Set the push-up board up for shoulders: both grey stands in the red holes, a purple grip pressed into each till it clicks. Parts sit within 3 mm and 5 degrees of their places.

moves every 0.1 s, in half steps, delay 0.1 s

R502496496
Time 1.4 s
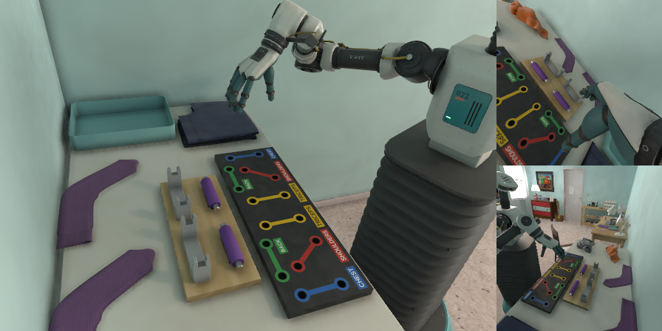C536 R515602463500600500424500435096t515488623i521606624m504606625r487607622l472604602e563595541

R502492496
R501482498e500494496
R503468499e500490491
R503454499e500486484
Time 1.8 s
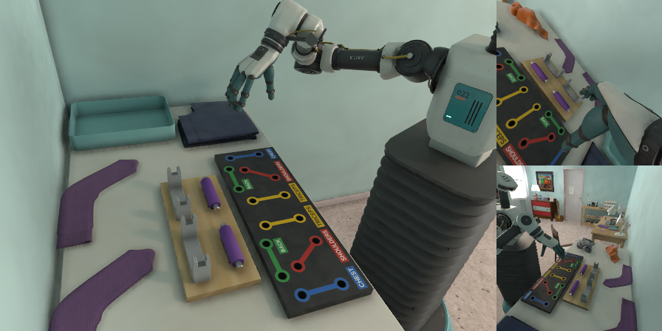C536 R515600463500600500424500435096t515488623i521606624m504606625r487607622l472604602e563596540

R505448496499500502500e496494470
R502436496e493492459
R502442496e494486465
R502450496e498478474
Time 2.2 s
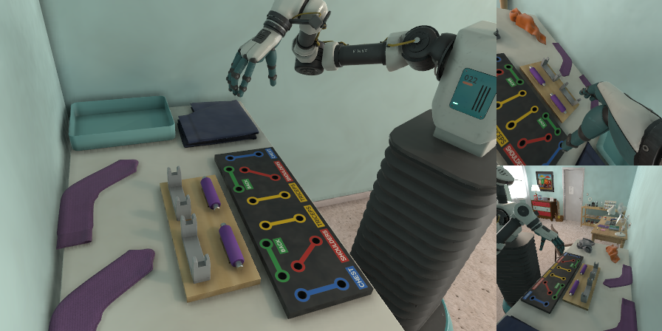C536 R515589463499600499424499435096t515488623i521606624m504606625r487607622l472604602e562594535

R501454498e502472483
R503456499e502470488
R503460499e502470492
R502466496e503472495
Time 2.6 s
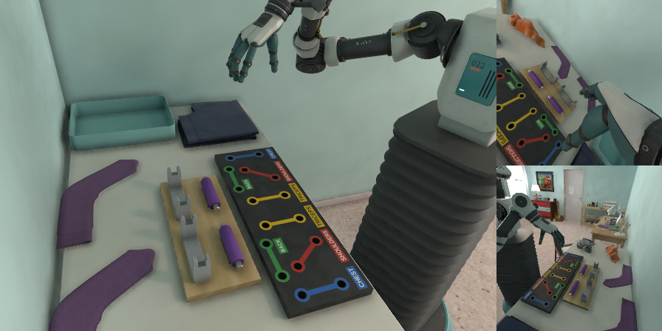C536 R515581463500600499424499435096t515488623i521606624m504606625r487607622l472604602e561590529

R502464496e504468493
R502460496e505464496
R504456497e503462495
R502458496e503464495
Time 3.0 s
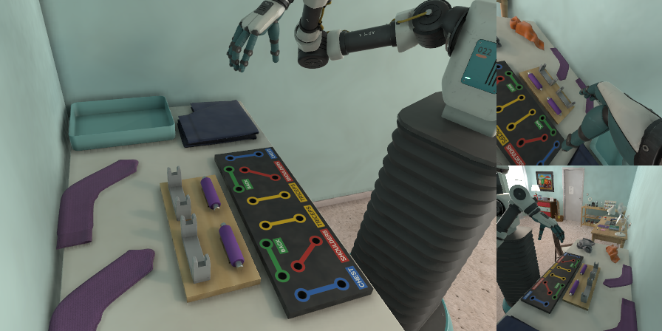C536 R515574463500600499424499435096t515488623i521606624m504606625r487607622l472604602e562584527

R501460498e504462500
R501462498e504462500
R504462497e503462499
R504462497501500498500e503464499
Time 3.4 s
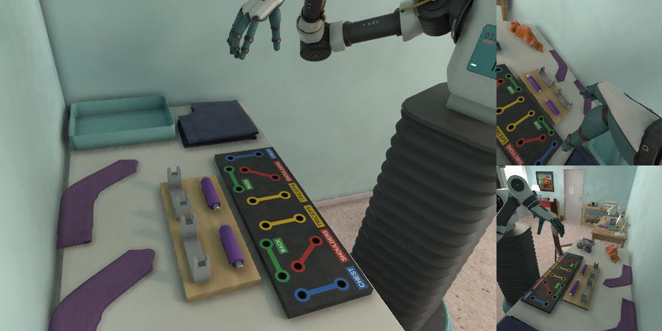C536 R515566463500600499424499435096t515488623i521606624m504606625r487607622l472604602e562578525

R502460496e504460502
R501460498e505456507
R501466498e507456516
R501478498e507468516
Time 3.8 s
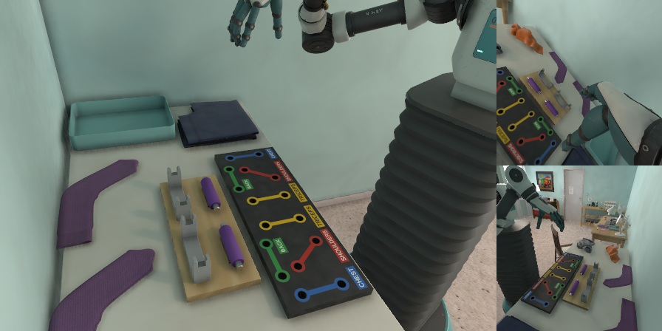C536 R515559463500600500424500435096t515488623i521606624m504606625r487607622l472604602e562571524

hold
hold
R504498497
hold
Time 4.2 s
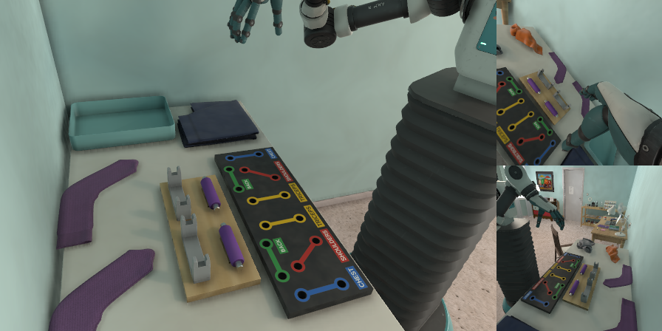C536 R515558463500600500424500435096t515488623i521606624m504606625r487607622l472604602e563567525

hold
hold
B500499504
B499497514
B498495526
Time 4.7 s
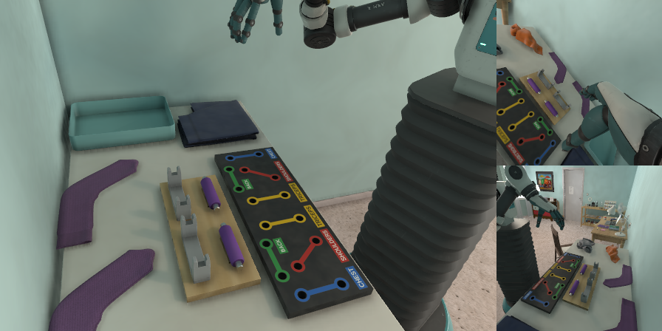C536 R515558462500600500424500435096t515488623i521606624m504606625r487607622l472604602e563567525

B497493538
B496490548
B496488558
B495487566
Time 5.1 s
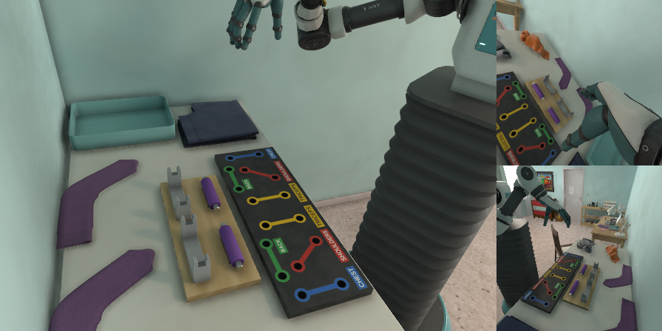C536 R515558450500600500431500428096t515488623i521606624m504606625r487607622l472604602e556567517

B495486572
B495484578
B495483581
B494483582
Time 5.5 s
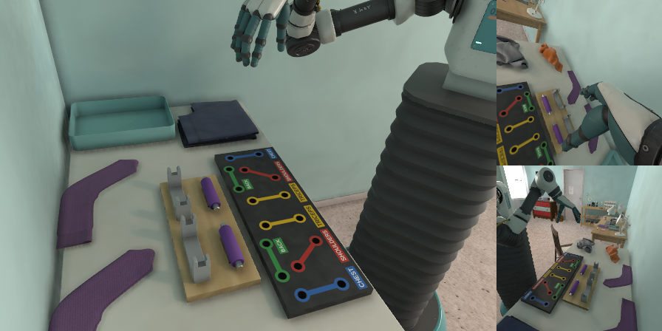C536 R518558426500600500447500415096t515488623i521606624m504606625r487607622l472604602e545567500

B494483581
B495484580
B495485576
B496486569
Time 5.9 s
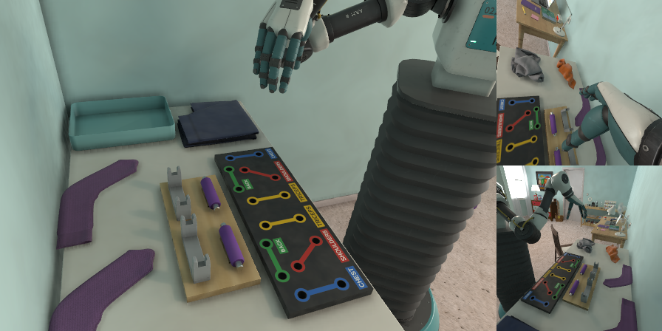C536 R527558400500600500468500405096t515488623i521606624m504606625r487607622l472604602e536567477

B496487562
B496489553
B496492544
B498494532
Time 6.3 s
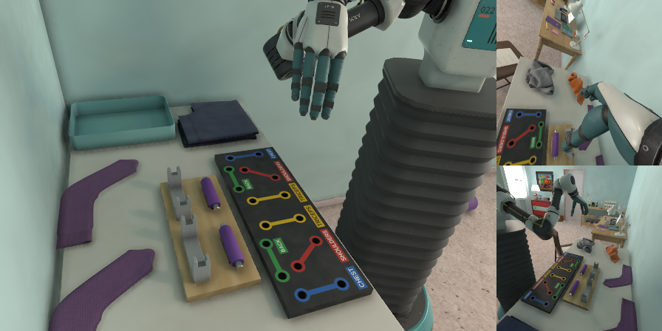C536 R539558381500600500486500401096t515488623i521606624m504606625r487607622l472604602e533568459

B499496521
hold
hold
hold
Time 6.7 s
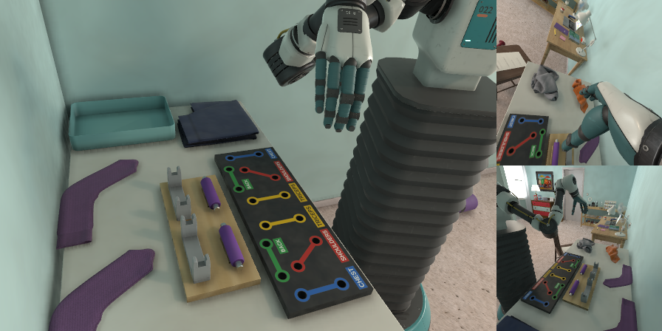C536 R544558375500600500493500400096t515488623i521606624m504606625r487607622l472604602e533568452

hold
hold
hold
R491510500501498503500t500511501i500489501m500488500r500488500l500491504
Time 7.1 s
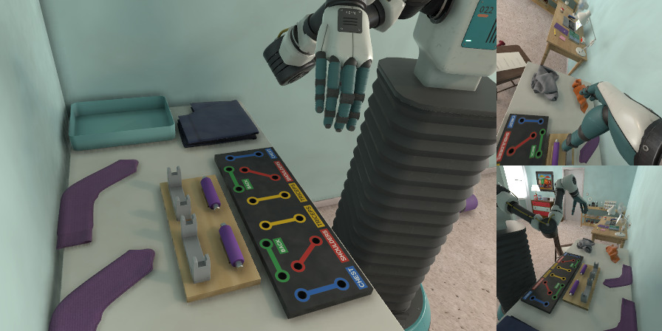C536 R544558375500600500493500400096t515488623i521606624m504606625r487607622l472604602e533567452

R473528499502494508500
R439554498505486516500t500514501i500487500m500488500r500489500l500493503
R410572498505480523500t500512500i500489500m500488500r500489500l501493503
R386584496508476527500t500512500i500488500m500488500r500488500l501482503
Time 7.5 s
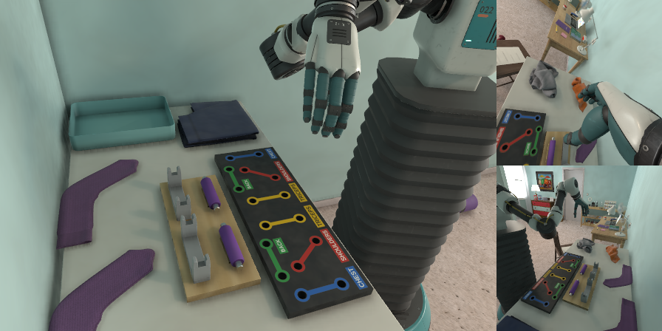C536 R538563375495600502497502400079t515500624i521593625m504594625r488595622l472596606e530566459

R375588495510472531500t500512500i500488500m500488500r500488500l500481502
R374588492512472532500t500511500i500488500m500488500r500488500
R376590493513474530500t500510500i500490500m500489500r500489500
R395590495513478526500t500508500i500495500m500495500r500495500l500498500
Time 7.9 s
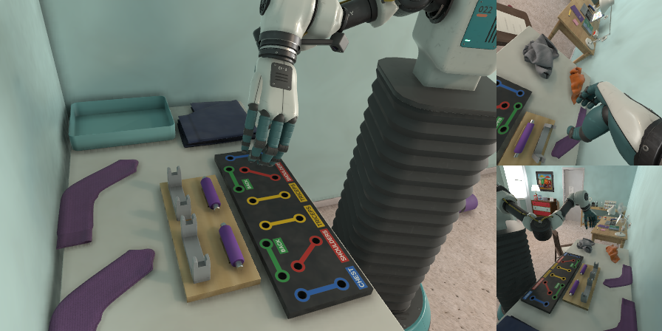C536 R513581374475597506514510401049t515514625i521578625m504579625r488580622l472576609e527564467

R417590497511482522500t500502500i500497500m500496500r500496500
R451590498507488516500t500499500i500499500m500499500
R477588501t500504499i500496499m500497499
R497588501501498503500t500501500i500499500m500499500
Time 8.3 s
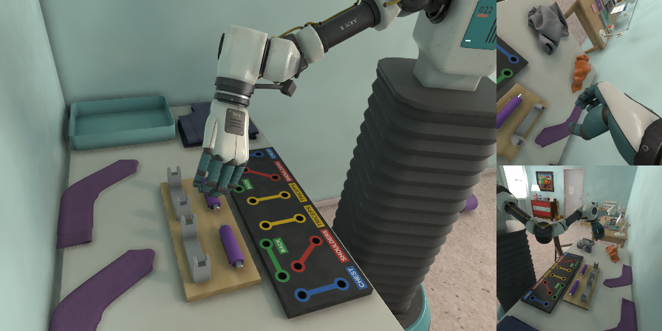C536 R494599374461592510524520405037t515520625i521572625m504572625r488573622l472575609e532572463

R502586501t500507499i500497500m500498500
R504588500t500500501i500501500m500501500
R504586500t500499500i500501500
R504590500m500501500
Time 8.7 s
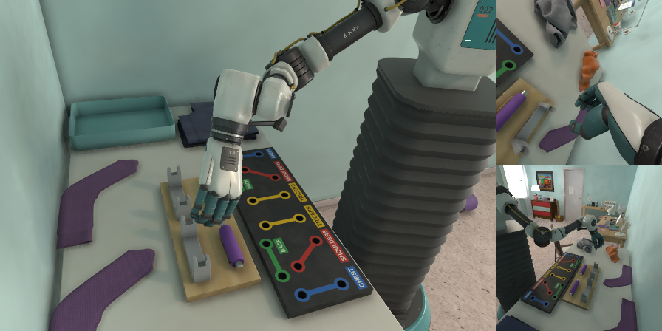C536 R493617374460591510525521405031t515525624i521569625m504571625r488572622l472575609e537580463

R504586502
R504580502
R504568502
R503546499
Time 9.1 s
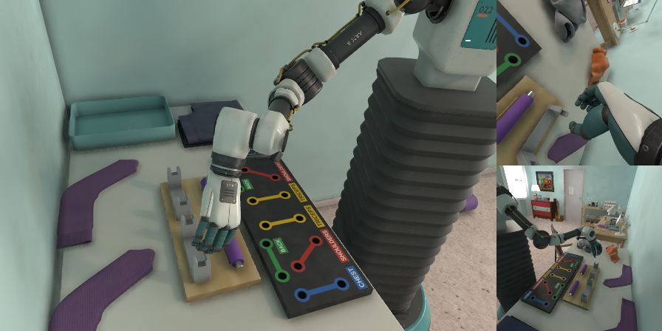C536 R494635374460591510524521405035t515522624i521571625m504572625r488572622l472575609e543586461

R502526501
R502510501
hold
hold
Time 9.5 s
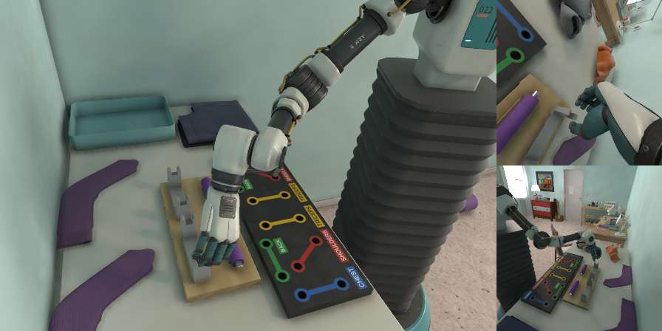C536 R494643374460591510525521405035t515522624i521571625m504572625r488572622l472575609e546589459

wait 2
R504494502
R504492502
R504492502
R504492502
